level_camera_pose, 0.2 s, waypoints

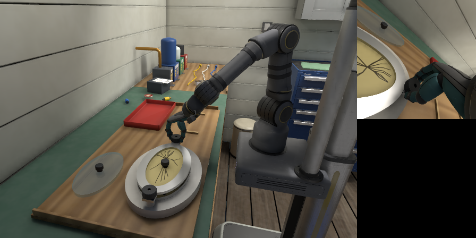R -3 430 757, 0 100 0, -84 0 54, 30, tips 14 16 104, 18 59 105, 3 58 105. Base. Camera 516, 1 42 91, 100 -1 0
R499608439500600500416500554030t500500500i500500500m500500500 B500500500

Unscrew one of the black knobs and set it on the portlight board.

R499607439500600500410500543031t499498500i499501500m500501500
